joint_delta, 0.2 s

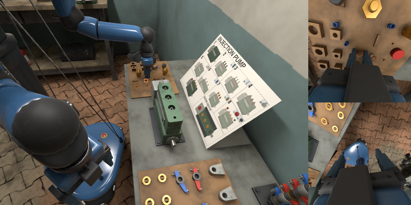R joints 30 -8 121 0 -113 0, 332 -360 182, 0 0 -100, -50 -87 0, 94. L joints 7 -3 87 0 -84 7, 405 255 21, 0 0 -100, 23 -97 0, 23. Torso joints 795. Base. Camera 476 -474 590, -2 67 -74, 100 7 3

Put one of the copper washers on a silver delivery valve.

R501500500500500499500 L484497544500460516499 B500500500
